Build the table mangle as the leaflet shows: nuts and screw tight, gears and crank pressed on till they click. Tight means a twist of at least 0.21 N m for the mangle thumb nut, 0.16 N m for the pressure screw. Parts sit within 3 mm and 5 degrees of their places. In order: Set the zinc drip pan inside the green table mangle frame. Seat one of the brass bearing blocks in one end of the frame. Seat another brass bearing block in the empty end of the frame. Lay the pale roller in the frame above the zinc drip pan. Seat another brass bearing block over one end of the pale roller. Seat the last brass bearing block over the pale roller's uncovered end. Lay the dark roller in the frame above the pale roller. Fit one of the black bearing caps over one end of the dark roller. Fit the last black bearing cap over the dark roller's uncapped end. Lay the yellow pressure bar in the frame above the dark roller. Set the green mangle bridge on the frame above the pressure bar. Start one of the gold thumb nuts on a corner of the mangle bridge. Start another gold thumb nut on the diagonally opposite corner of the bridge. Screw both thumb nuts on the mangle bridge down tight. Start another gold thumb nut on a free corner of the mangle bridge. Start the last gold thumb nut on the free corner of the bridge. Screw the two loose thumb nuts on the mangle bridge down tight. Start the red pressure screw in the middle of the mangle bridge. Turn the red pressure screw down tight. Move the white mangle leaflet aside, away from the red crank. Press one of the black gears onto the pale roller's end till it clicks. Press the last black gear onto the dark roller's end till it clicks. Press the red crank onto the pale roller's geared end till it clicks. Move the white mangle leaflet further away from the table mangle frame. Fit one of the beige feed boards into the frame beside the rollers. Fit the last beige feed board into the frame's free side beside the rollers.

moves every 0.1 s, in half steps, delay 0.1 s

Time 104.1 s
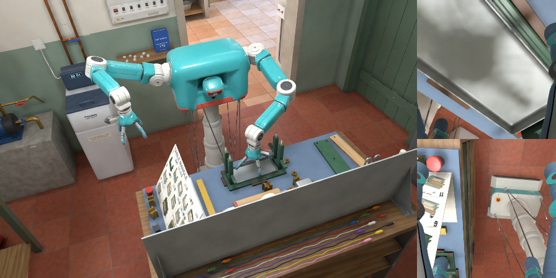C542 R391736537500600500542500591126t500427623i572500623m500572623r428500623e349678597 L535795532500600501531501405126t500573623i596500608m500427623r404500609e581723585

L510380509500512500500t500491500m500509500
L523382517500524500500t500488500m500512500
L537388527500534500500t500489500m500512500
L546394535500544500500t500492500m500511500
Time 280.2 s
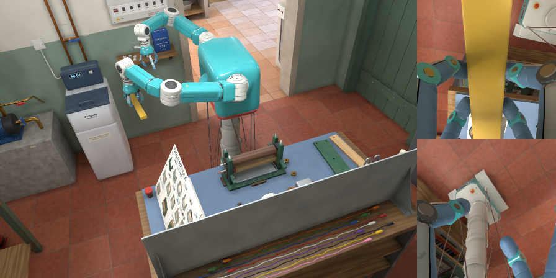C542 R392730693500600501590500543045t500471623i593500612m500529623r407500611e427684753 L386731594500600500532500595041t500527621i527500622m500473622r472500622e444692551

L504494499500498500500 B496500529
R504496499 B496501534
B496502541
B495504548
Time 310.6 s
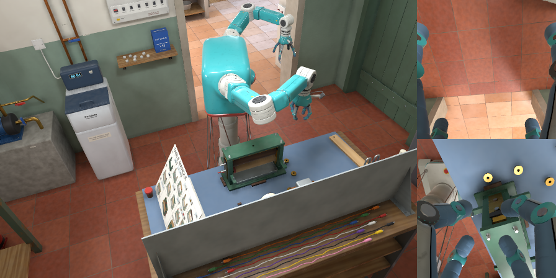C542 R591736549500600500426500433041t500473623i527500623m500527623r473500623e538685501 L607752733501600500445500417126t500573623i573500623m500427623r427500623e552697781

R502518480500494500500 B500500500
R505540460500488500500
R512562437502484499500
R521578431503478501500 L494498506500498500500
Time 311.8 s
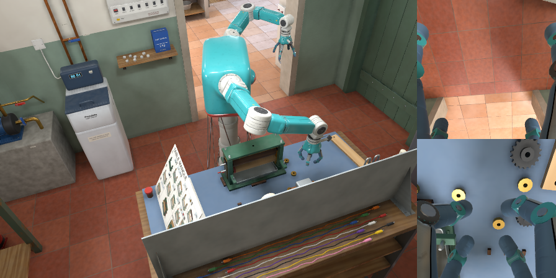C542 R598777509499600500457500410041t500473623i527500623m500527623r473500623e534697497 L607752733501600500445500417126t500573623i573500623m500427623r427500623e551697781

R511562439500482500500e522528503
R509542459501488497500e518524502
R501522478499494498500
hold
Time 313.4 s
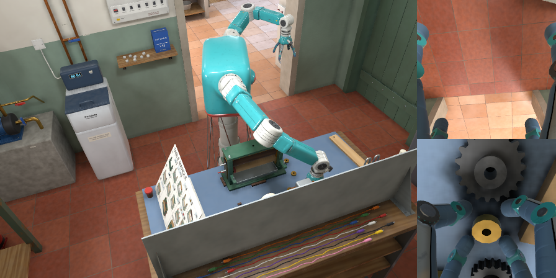C542 R602811493500600500471500404041t500473623i527500623m500527623r473500623e545715499 L607752733501600500445500417126t500573623i573500623m500427623r427500623e552697781

Rt500512500i488500500m500488500r512500500
Rt500512500i487500500m500488500r512500500
Rt500502500i496500499m500496499r504500499
Rt500506497i489500495m500489495r511500495
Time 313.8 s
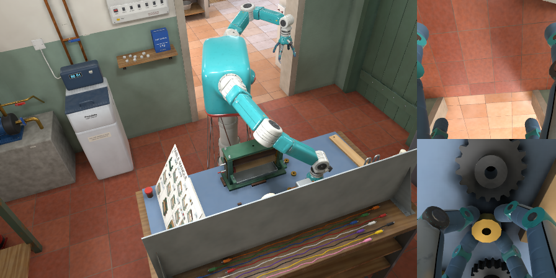C542 R602811493500600500471500404024t500482624i518500624m500520624r481500624e545715499 L607752733501600500445500417126t500573623i573500623m500427623r427500623e552697781

Rt500512493i482500489m500481489r519500489
Rt500516491i477500486m500476486r524500486
Ri478500487m500478487
hold
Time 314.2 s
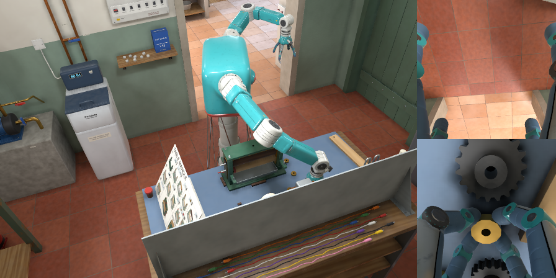C542 R602811493500600500471500404020t500483622i516500622m500517622r482500622e545715499 L607752733501600500445500417126t500573623i573500623m500427623r427500623e552697781

Ri479500488
hold
R500492500 L500498500500498500500t500495500i496500500m500504500r505500500
R499470503500498500500 L509500497500484500500t500488500i488500500m500512500r512500500
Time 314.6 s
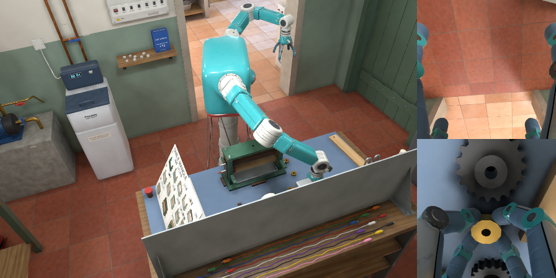C542 R602811493500600500471500404020t500484622i516500622m500517622r483500622e545715499 L607752733501600500445500417126t500573623i572500623m500427623r427500623e552697781

R500442511500496500500 L521504493500468500500t500488500r512500500
R501420534500492500500 L533508491500452500500t500490500i489500500m500510500r511500500
R501408557500486500500 L542510487500438500500t500493500i490500500m500510500r511500500
R504404571500482500500 L546510486500434500500t500495500i489500500m500511500r511500500
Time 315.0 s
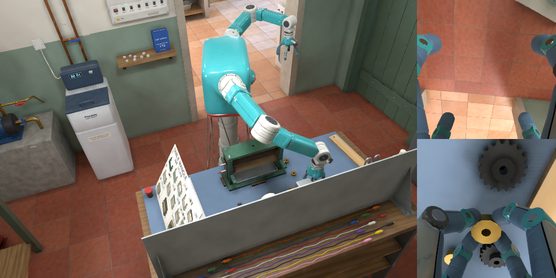C542 R603798499500600500475500403020t500484622i516500622m500517622r483500622e542709498 L613754731500600500470500405105t500559623i559500624m500440624r441500623e556699779

R504404577498480501500 L542510487500438500500t500496500i489500500m500510500r511500500
R502404580498480501500 L535508490500450500500t500495500i489500500m500510500r511500500
R502404578500480500500 L523504492500464500500t500493500i489500500m500511500r511500500
R502404578500480500500e507464508 L511500496500480500500t500492500i489500500m500511500r512500500
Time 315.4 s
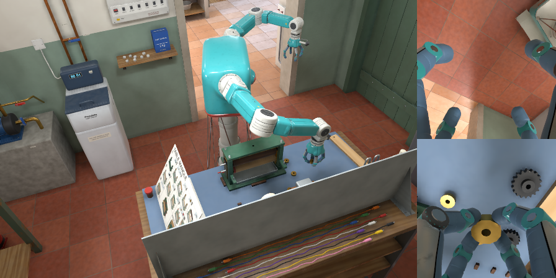C542 R604778516500600500490500401020t500484622i516500622m500517622r483500622e540700498 L621756729500600500511500401087t500553623i547500624m500452624r454500623e564703774

R502406580500480500500e514470510 L502498499t500491500i488500500m500512500r512500500
R502406580500480500500e518478510 Lt500492500i488500500m500512500r512500500
R502406578501482502500e526478514 Lt500491500i489500500m500512500r507500500
R502404578501480502500e531478517 Lt500488500i494500500m500506500r506500500
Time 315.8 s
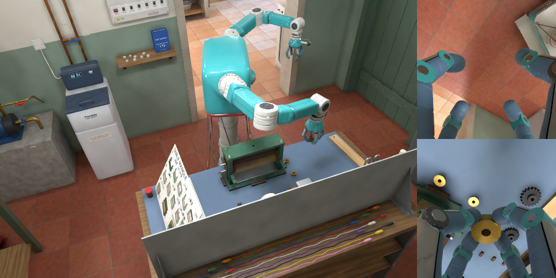C542 R605758533500600500504500400020t500484622i516500622m500517622r483500622e542694500 L622756728500600500517500401064t500543623i534500624m500465624r467500624e565703773

R502406580500480500500 Lt500488500i496500500m500505500r504500500
R504408577500482500500 Lt500496499i493500498m500507498r507500498
R502414571500482500500 Lt500486495i477500490m500524490r523500490
R501430557500486500500 Lt500495499i494500498m500506498r506500498
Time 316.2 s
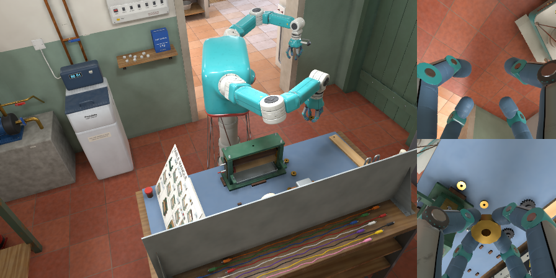C542 R606739550500600500518500402020t500484622i516500622m500517622r483500622e550689504 L622756728500600500517500401045t500532623i526500623m500474623r473500623e565703773

R500450542500490500500 Lt500486496i485500494m500515494r515500494
R499472522 Lt500503503i512500505m500488505r488500505
Lt500504502m500489504
Li513500504m500487504
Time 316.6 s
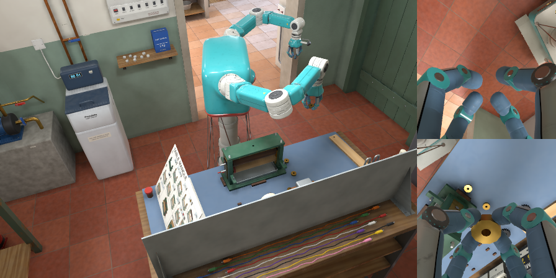C542 R606730558500600500525500403020t500484622i516500622m500517622r483500622e556686508 L622756728500600500517500401028t500523622i518500620m500482621r482500620e565703773

hold
hold
hold
hold
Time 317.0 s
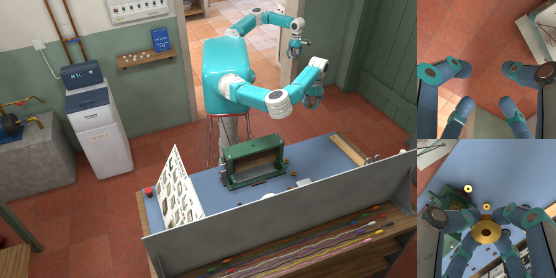C542 R606730557500600500524500403020t500484622i516500622m500517622r483500622e555686508 L622756728500600500517500401042t500528623i527500623m500473623r473500623e565703773

R498500501
hold
R498498501
hold
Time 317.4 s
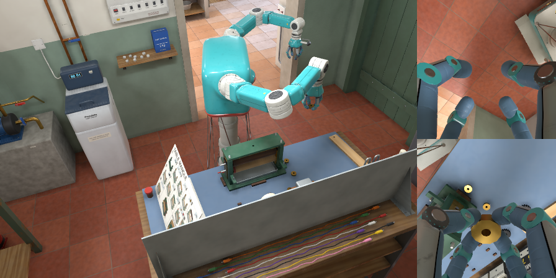C542 R606730557500600500524500403020t500484622i516500622m500517622r483500622e556686508 L622756728500600500517500401042t500528623i528500623m500472623r472500623e565703773

hold
R497496499 L497498499 B499501496
B497501486
B494501471
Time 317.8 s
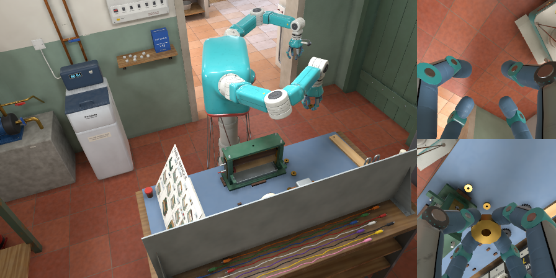C542 R605730557500600500523500403020t500484622i516500622m500517622r483500622e555686508 L623757727499600500516500401042t500528623i528500623m500472623r472500623e566703773

R493496498 L495494498 B491500458
L497496497 B489499448
R499498498 B488497439
R501498497 B487496431
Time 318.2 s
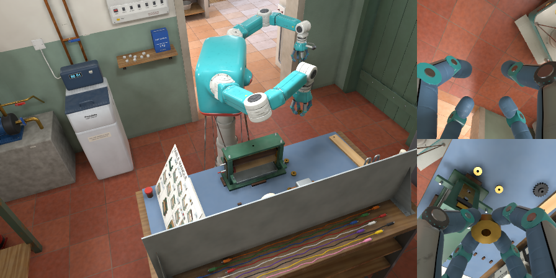C542 R588730546500600500510500401020t500484622i516500622m500517622r483500622e535686505 L629756713500600500503500400042t500528623i528500623m500472623r472500623e577703767

L501498497 B487494427
B488492428
B489490431
B491489438
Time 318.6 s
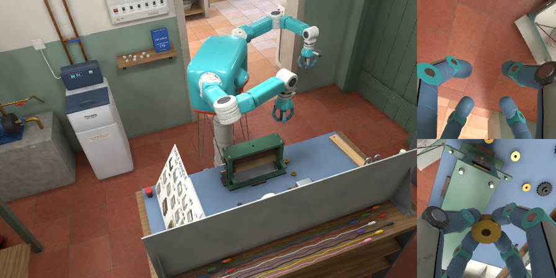C542 R565730535500600500493500400020t500484622i516500622m500517622r483500622e505686504 L635756692500600500485500401042t500528623i528500623m500472623r472500623e594703755

R500498500 B494487448
B497486465
L501498502 B499484482
R503498501 B500484486
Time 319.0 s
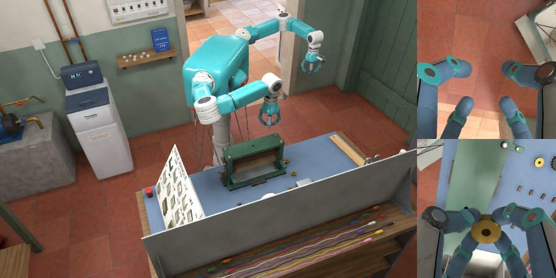C542 R551730530500600500482500402020t500484622i516500622m500517622r483500622e485686507 L637756679500600500474500403042t500528623i528500623m500472623r472500623e604703744

R499496504 L498496505 B501483483
L494496502 B500482476
B500481471
R498498501 B500481460
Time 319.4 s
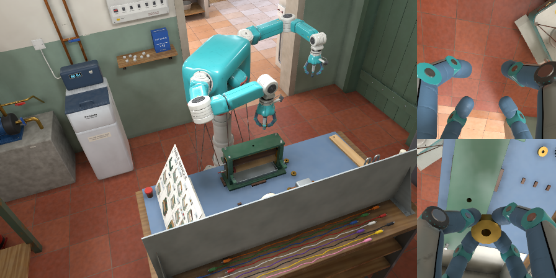C542 R545730528500600500477500403020t500484622i516500622m500517622r483500622e479686508 L639756672500600500469500405042t500528623i528500623m500472623r472500623e609703740

L499498498 B499479453
B499478449
B499477439
R497498499 L499496498 B499475436
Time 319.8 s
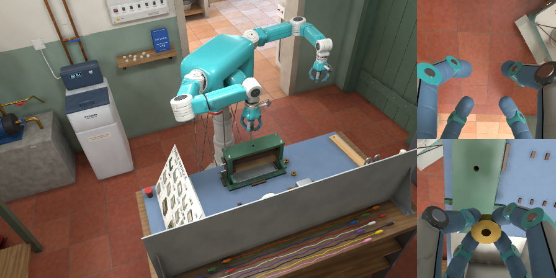C542 R527730524500600500462500408020t500484622i516500622m500517622r483500622e460686513 L642756651500600500454500411042t500528623i528500623m500472623r472500623e622703724

B499472434
B499470430
L499498498 B499468431
B499465431
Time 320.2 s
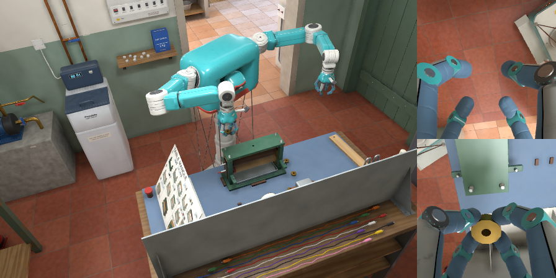C542 R501730521500600500442500418020t500484622i516500622m500517622r483500622e433686526 L641756619500600500436500423042t500528623i528500623m500472623r472500623e638703695

R500496500 B498463427
Rt500513493i479501489r523501487 L497498499 B498460430
B498457433
Ri479501489r523501487 B498454434
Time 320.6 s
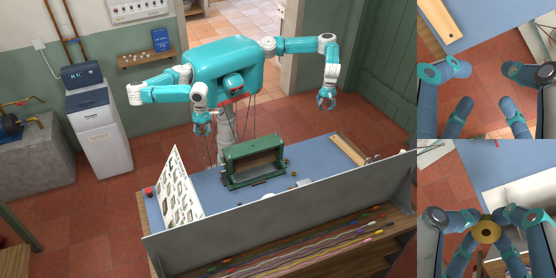C542 R471730525500600500423500436020t500483622i516500622m500517622r483500622e408686546 L632756585500600500419500442042t500528623i528500623m500472623r472500623e648703661

Ri479501488r523501487 B497451440
B497449445
Ri479501488r523501487 B497446448
Ri479501488r523501487 B497443451
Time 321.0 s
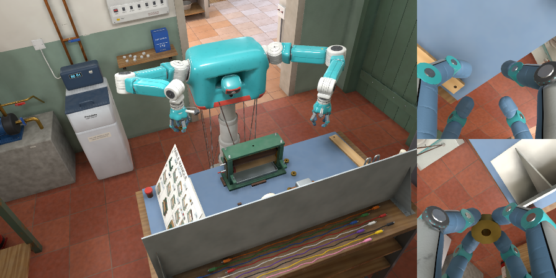C542 R446730534500600500411500455020t500483622i516500622m500517622r483500622e389686570 L617756555500600500407500462042t500528623i528500623m500472623r472500623e649703625

R500498500i479501488r523501487 L501498502 B498441454
Ri479501488r523501487 B498440442
Ri479501488r523501487 B500439437
Ri479501488r523501487 B503437444
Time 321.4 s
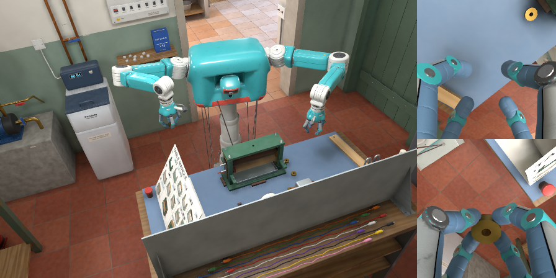C542 R435730543500600500406500466020t500483622i516500622m500517622r483500622e382686586 L607756544500600500404500473042t500528623i528500623m500472623r472500623e647703607

Ri479501488r523501487 B506436456
Ri479501488r523501487 B508435486
Ri479501488r523501486 L509500501 B507434506
R508494504i479501488r523501486 B506433513
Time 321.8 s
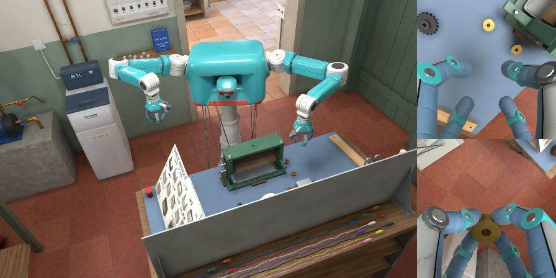C542 R420731552500600500402500480020t500483622i516500622m500517622r483500622e374686607 L590757527500600501401500488042t500528623i528500623m500472623r472500623e638703582

Ri479501488r523501487 L501494508
Ri479501488r523501487
Ri479501488r523501487
Ri479501488r523501487
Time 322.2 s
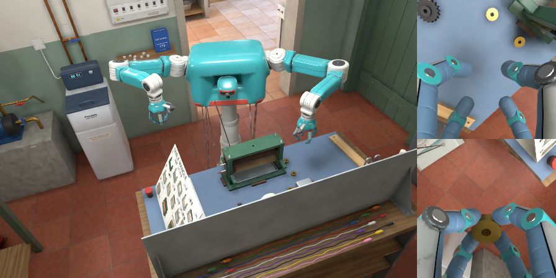C542 R424730549500600500403500476020t500483622i516500622m500517622r483500622e375686600 L595756532500600500401500483042t500528623i528500623m500472623r472500623e641703588

Ri479501488r523501487
Ri479501488r523501487
R499498503i479501488r523501487
Ri479501488r523501487
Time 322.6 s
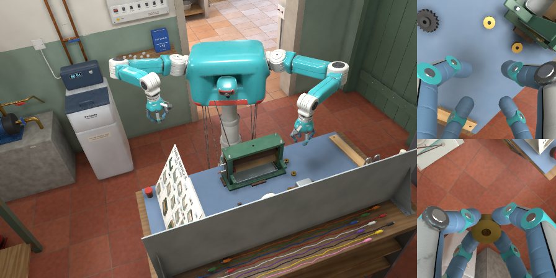C542 R421730552500600500402500480020t500483622i516500622m500517622r483500622e374686605 L591756529500600500401500488042t500528623i528500623m500472623r472500623e639703583

Ri479501488r523501487
Ri479501487r523501486 L499496504 B500500500
R498496505i479501487r523501486 L496514499500490500500
R491498505500502500500i479501487r523501486 L483540489500476500500
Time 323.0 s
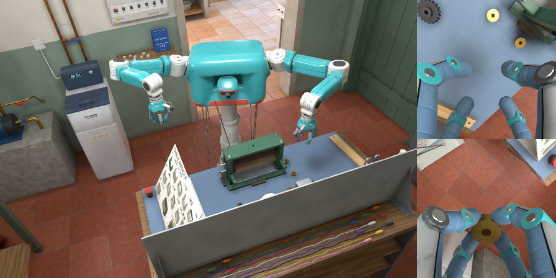C542 R422730552500600500402500479020t500483622i516500622m500517622r483500622e375686601 L592757529500600500401500486042t500528623i528500623m500472623r472500623e641703587

R503500501i479501488r523501486 L497570491499454498500
R510496492500498500500i479501488r523501486 L503600490498438501500
Ri479501488r523501486 L501612491498432501500
Ri479501488r523501486 L488608489498432501500
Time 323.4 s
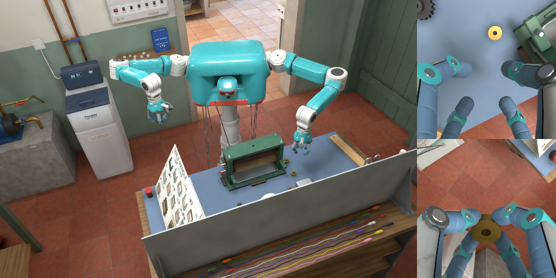C542 R422730550500600500402500478020t500483622i516500622m500517622r483500622e375686604 L591775527500600500413500451042t500528623i528500623m500472623r472500623e638710582

R496498508i479501488r523501486 L485592488500442500500
R497498503500502500500i479502488r523501486 L489572487500456500500
Ri479502488r523501486 L495544491498472501500
Ri479502488r523501486
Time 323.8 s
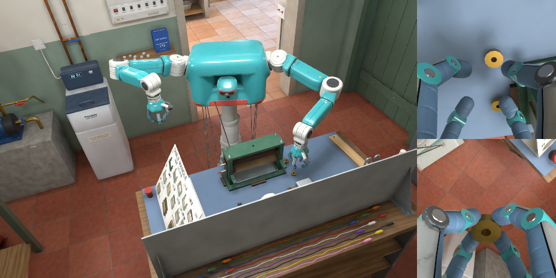C542 R422730551500600500402500479020t500483622i516500622m500517622r483500622e374686604 L588793524500600501438500422042t500528623i528500623m500472623r472500623e633722579

Ri479502488r523502486 L499498504
Ri479502488r523502486
Ri479502488r523502486
Ri479502488r523502486
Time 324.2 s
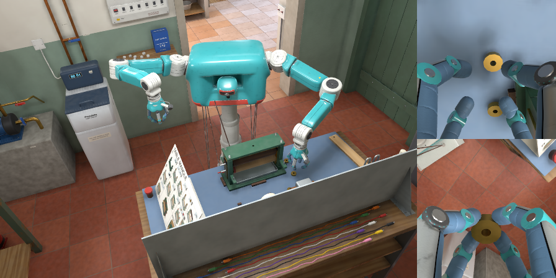C542 R422730551500600500402500479020t500483622i516500622m500517622r483500622e374686604 L588794524500600500440500420042t500528623i528500623m500472623r472500623e633723579

Ri479502488r523502486
Ri479502488r523502486 L500496500
Ri479502488r523502486
Ri479502488r523502486
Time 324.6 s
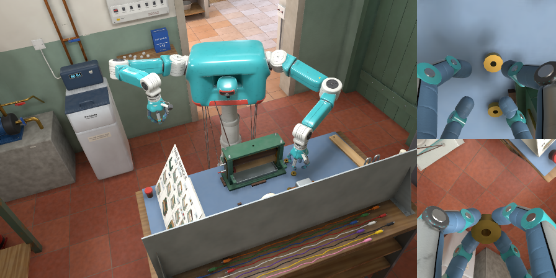C542 R422730551500600500402500479020t500483622i516500622m500517622r483500622e374686604 L588794524500600500440500420042t500528623i528500623m500472623r472500623e633723579

Ri479502488r523502486
Ri479502488r523502486
Ri479502488r523502486 L499502503
Ri479502488r523502486 L493524505
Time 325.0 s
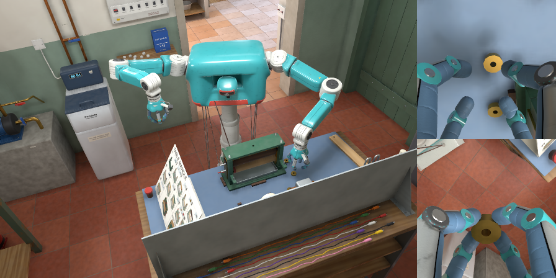C542 R422730551500600500402500479020t500483622i516500622m500517622r483500622e374686604 L588794524500600500440500420042t500528623i528500623m500472623r472500623e633723579

Ri479502488r523502486 L492542507
Ri479502488r523502486 L494532506
Ri479502488r523502486
Ri479502488r523502486
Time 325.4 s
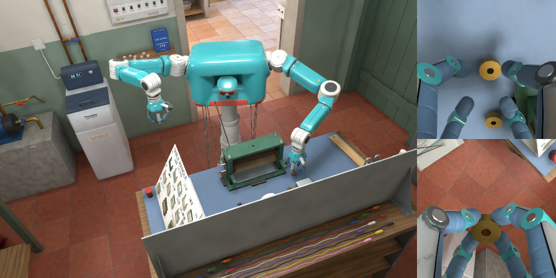C542 R422730551500600500402500479020t500483622i516500622m500517622r483500622e374686604 L587801524500600500440500420042t500528623i528500623m500472623r472500623e632726579

Ri479502488r523502486
Ri479502488r523502486
Ri479502488r523502486 L500502500
Ri479502488r523502486 L499506503
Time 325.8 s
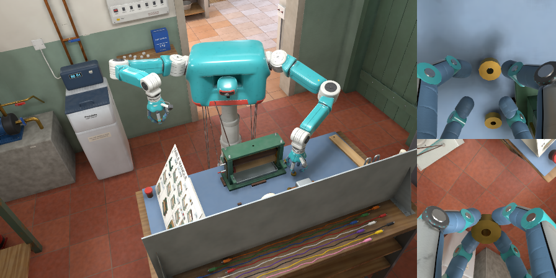C542 R422730551500600500402500479020t500483622i516500622m500517622r483500622e374686604 L587801524500600500440500420042t500528623i528500623m500472623r472500623e632727579

Ri479502488r523502486 L497510503
Ri479502488r523502486 L499510503
Ri479502488r523502487 L499508503
Ri479502488r523502487 L499508504
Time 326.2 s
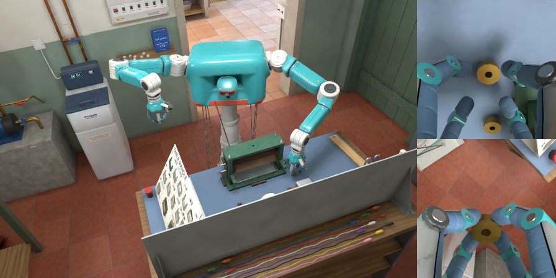C542 R422730551500600500402500479020t500483622i516500622m500517622r483500622e374686604 L586804524500600500440500420042t500528623i528500623m500472623r472500623e631728578

Ri479502487r523502486 L499508504
Ri479502487r523502486 L499510503
Ri479502488r523502486 L496508501
Ri479502488r523502486 L497508503
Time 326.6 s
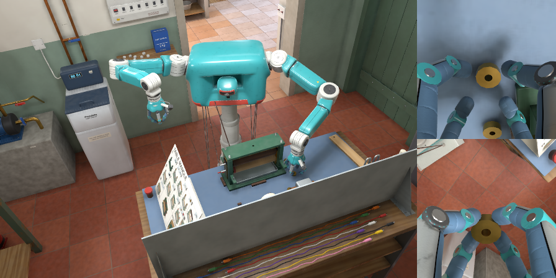C542 R422730551500600500402500479020t500483622i516500622m500517622r483500622e374686604 L586806525500600500440500420042t500528623i528500623m500472623r472500623e630729578

Ri479502488r523502486 L499508503
Ri479502487r523502486 L501508502
Ri479502487m500479488r523502486 L501508502
Ri479502488r523502486 L501510502
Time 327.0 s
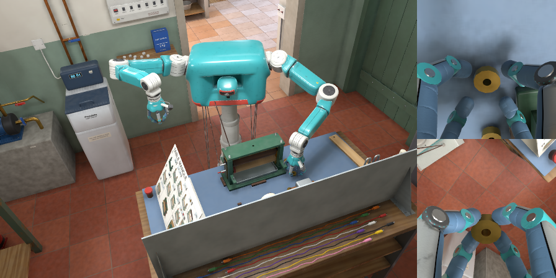C542 R422730551500600500402500479020t500483622i516500622m500517622r483500622e374686604 L586808525500600500440500420042t500528623i528500623m500472623r472500623e630730578

Ri479502488r523502486 L501510502
Ri479502488r523502486 L501508502
Ri479502488r523502486 L498508501
Ri479502488r523502486 L498508501
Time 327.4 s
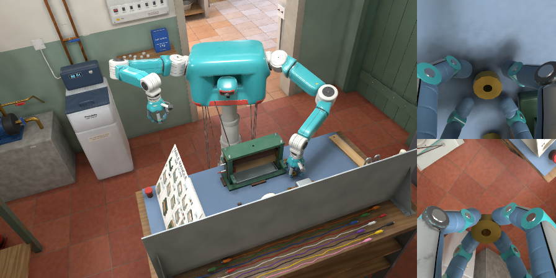C542 R422730551500600500402500479020t500483622i516500622m500517622r483500622e374686604 L586811525500600500440500420042t500528623i528500623m500472623r472500623e629732578

Ri479502488r523502486 L499504503
Ri479502488r523502486
Ri479502488r523502486
Ri479502488r523502486
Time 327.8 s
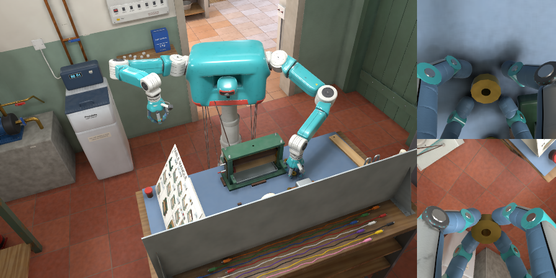C542 R422730551500600500402500479020t500483622i516500622m500517622r483500622e374686604 L586812525500600500440500420042t500528623i528500623m500472623r472500623e629733578

Ri479502488r523502486 Lt500496500i496500500m500504500r505500500
Ri479502488r523502486 Lt500488500i489500500m500512500r512500500
Rt500513494i479502488r523502486 Lt500488500i489500500r513500500
Ri479502488r523502486 Lt500493500i493500500m500507500r507500500
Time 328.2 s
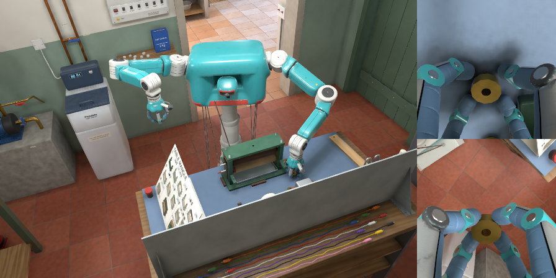C542 R422730551500600500402500479020t500483622i516500622m500517622r483500622e374686604 L586812525500600500440500420030t500521623i522500623m500478623r478500624e629733578

Ri479502487r523502486 Lt500496498i493500497m500507497r508500496
Rt500513493i479502488r523502486 Lt500490494i485500492m500516491r516500491
Ri479502488r523502486 Lt500484490i477500486m500524485r523500485
Ri479502488r523502486 Lm500522487r522500487
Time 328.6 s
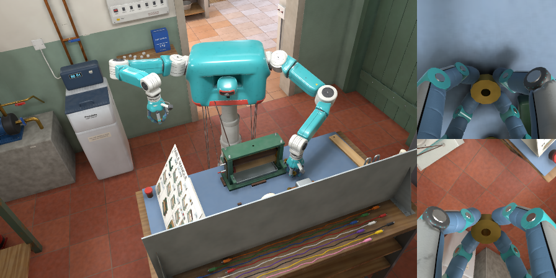C542 R422730551500600500402500479020t500483622i516500622m500517622r483500622e374686604 L586812525500600500440500420022t500517622i518500622m500482622r483500623e629733578

Ri479502488r523502486 Lt500486492
Ri479502488r523502486 Li479500488
Ri479502488r523502486
Ri479502488r523502486
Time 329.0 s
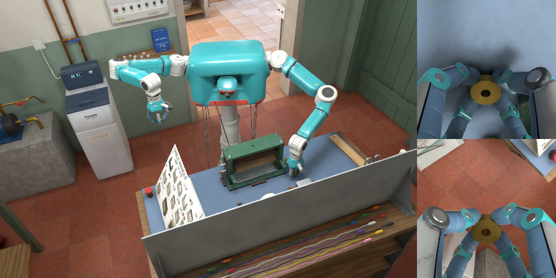C542 R422730551500600500402500479020t500483622i516500622m500517622r483500622e374686604 L586812525500600500440500420021t500517622i518500622m500483622r484500622e629733578

Ri479502488r523502486
Ri479502488r523502486 L501492502
Ri479502488r523502486 L502470499
Ri479502488r523502486 L504444499
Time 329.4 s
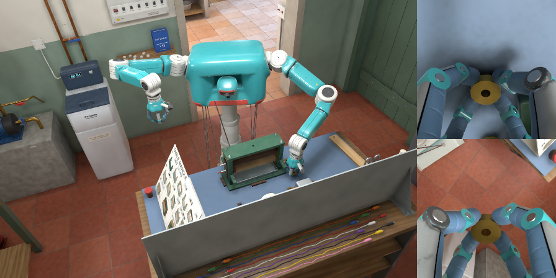C542 R422730551500600500402500479020t500483622i516500622m500517622r483500622e374686604 L586811525500600500440500420021t500517622i518500622m500483622r484500622e629732578

Ri479502488r523502486 L507414495500498500500
Ri479502488r523502486 L512394492499494498500
Ri479502488r523502486 L510382492502482499500
Ri479502488r523502486 L506380498502470499500
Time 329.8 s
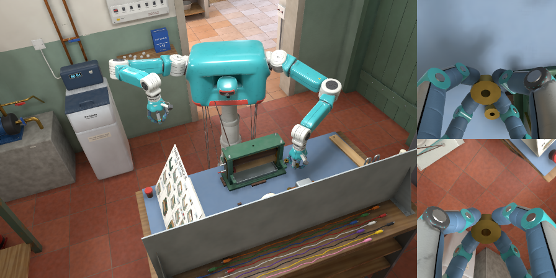C542 R422730551500600500402500479020t500483622i516500622m500517622r483500622e374686604 L588792523500600499443500418021t500517622i518500622m500483622r484500622e632724578

Ri479502488r523502486 L503378501500464500500
Ri479502488r523502486 L499380503500458500500
Ri479502488r523502486 L493380505500448500500e501442497
Ri479502488r523502486 L488388508500438500500
